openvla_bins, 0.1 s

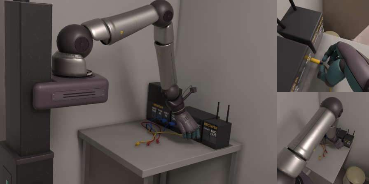R 234 193 1593, 13 67 73, 54 57 -63, 2, tips 17 34 106, 18 60 108, 6 43 72, -10 41 62, -21 40 57. Base. Camera 556, 7 -97 -22

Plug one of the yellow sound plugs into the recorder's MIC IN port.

124 124 122 130 124 121 37 128 126 128 128 129 128 128 128 128 128 128 128 128 128 129 128 128 128
